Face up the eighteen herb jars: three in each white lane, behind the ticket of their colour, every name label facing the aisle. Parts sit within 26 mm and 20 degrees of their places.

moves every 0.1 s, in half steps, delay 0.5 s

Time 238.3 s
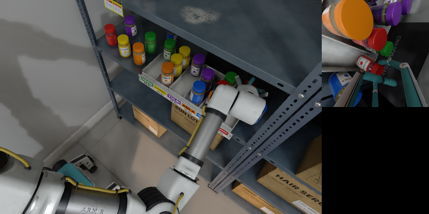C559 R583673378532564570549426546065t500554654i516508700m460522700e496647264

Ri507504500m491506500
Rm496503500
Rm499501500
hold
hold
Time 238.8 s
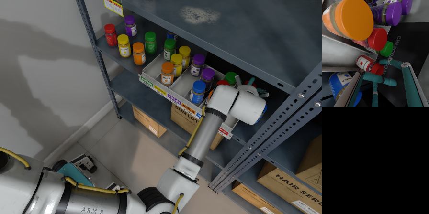C559 R583673378532564570549426546076t500554654i520511699m450528700e496647264

Rm501500499
hold
Rm501500500
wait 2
R488492483500502500500
R478486471501504499500
R466480463
R454478471501504499500
R440478485
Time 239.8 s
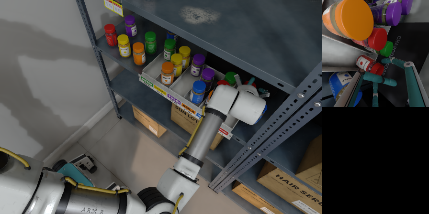C559 R583673378532564570549426546082t500554654i525514699m448530700e496647264

R425480499500500500500
R410480515501496499500
R396484527
R384486540503494500500
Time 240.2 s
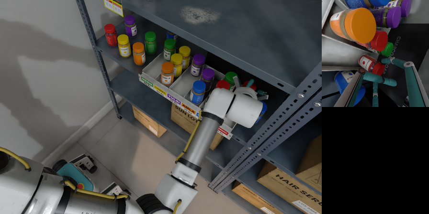C559 R580671373533564569549425545082t500554654i525514699m448530700e494648257

R376488551503492500500
R368492560503490500500
R363492569503490500500
R357494575503490500500
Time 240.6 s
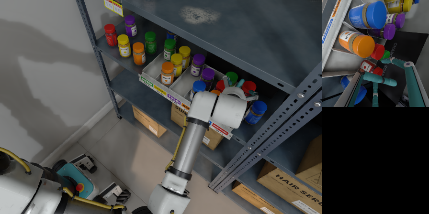C559 R567668373534563570549425544082t500554654i525514699m448530700e490651252

R353494582501490499500
R352496586501490499500
R352496592503490500500
R352498595503490500500
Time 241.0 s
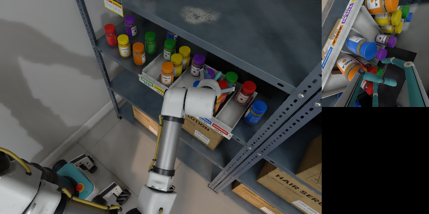C559 R546666383531562572547424545082t500554654i525514699m448530700e486657255

R352498598503490500500
R352500600504490498500
R354500602504490498500
R355502603504490498500
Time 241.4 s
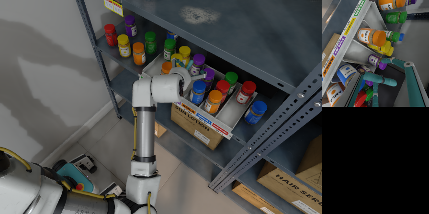C559 R521666397527561574544424547082t500554654i525514699m448530700e480665267

R358500603503490500500
R362502602503490500500
R367500600503490500500
R371502598504492498500
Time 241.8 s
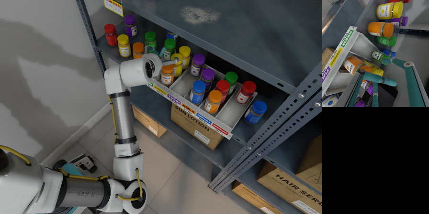C559 R495666415523560577541422548082t500554654i525514699m448530700e471671284

R376500595504492498500
R384502587503494500500
R396502580503494500500e450486568
R407500572503494500500
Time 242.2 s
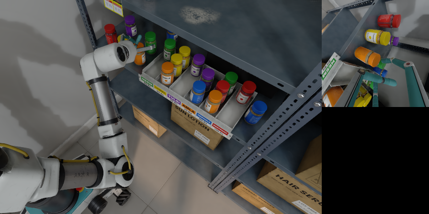C559 R471666433519559579538422549082t500554654i525514699m448530700e460674302

R422500561503494500500
R437500548
R455500534
R472498521501498499500
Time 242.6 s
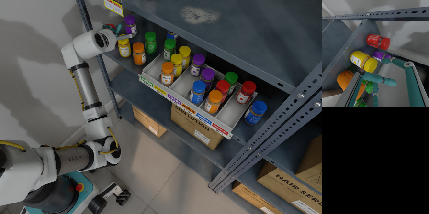C559 R450667450516557580536421550082t500554654i525514699m448530700e449673316

hold
hold
hold
hold
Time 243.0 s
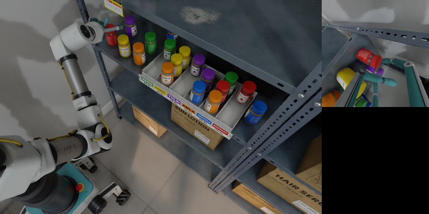C559 R437667460513556582534420549082t500554654i525514699m448530700e442670324

hold
R499500499
hold
hold
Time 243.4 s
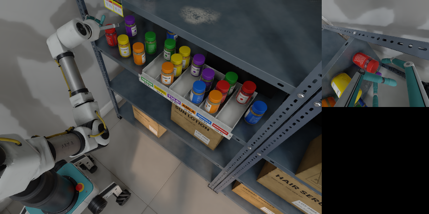C559 R435667462513556582533420549082t500554654i525514699m448530700e442670325

hold
R497518506499500501500
R498534511
R498538511
R497528509501500501500
R499514504
R499506501
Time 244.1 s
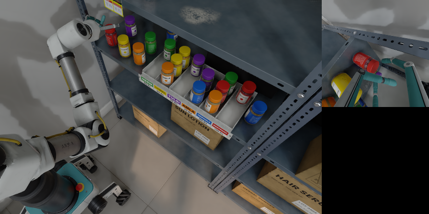C559 R435668462513556582533420549082t500554654i525514699m448530700e442670325

hold
hold
R497498500
Ri495497501m511493500
